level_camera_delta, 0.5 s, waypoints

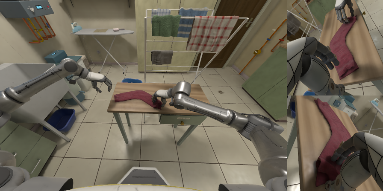R 105 547 437, -5 100 4, -77 -7 64, 47, tips 13 18 134, 25 81 135, 7 81 135, -11 81 131. L -271 458 483, 7 100 3, -95 7 -29, 44, tips 14 -21 134, 25 -81 135, 6 -81 135, -11 -81 132. Base. Camera 1385, 0 73 69, 100 0 0

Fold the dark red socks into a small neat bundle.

R494503505500500500486t501505500i500492500m500491500r500491500 L500500500500500500499t500500500i500500500m500500500r500500500 B500500500
